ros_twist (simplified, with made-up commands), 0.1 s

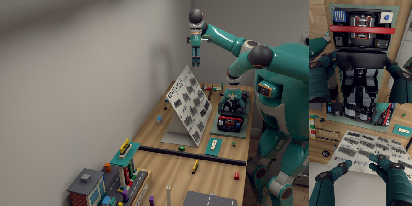R 386 -292 1130, 0 -1 -100, 51 86 -1, 40, tips 0 -29 145, 12 28 147, -12 28 147. L 273 -112 870, -1 1 -100, 70 -71 -1, 105, tips 0 63 146, 12 -60 147, -12 -59 147. Base. Camera 1229 1018 1688, -37 -81 -46, -90 44 -6

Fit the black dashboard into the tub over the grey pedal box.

right_twist: {linear: {x: 0.000, y: 0.000, z: 0.000}, angular: {x: 0.00, y: 0.00, z: 0.00}}
right_gripper: {position: 0.040}
right_thumb: {thumb_x: 0.000, thumb_y: 0.000, thumb_z: 0.000}
right_index: {index_x: 0.000, index_y: 0.000, index_z: 0.000}
right_middle: {middle_x: 0.000, middle_y: 0.000, middle_z: 0.000}
left_twist: {linear: {x: -0.003, y: -0.002, z: -0.040}, angular: {x: 0.00, y: 0.00, z: 0.00}}
left_gripper: {position: 0.090}
left_thumb: {thumb_x: 0.000, thumb_y: -0.081, thumb_z: -0.016}
left_index: {index_x: 0.000, index_y: 0.057, index_z: -0.007}
left_middle: {middle_x: 0.000, middle_y: 0.057, middle_z: -0.002}
cmd_vel: {linear: {x: 0.000, y: 0.000}, angular: {z: 0.00}}
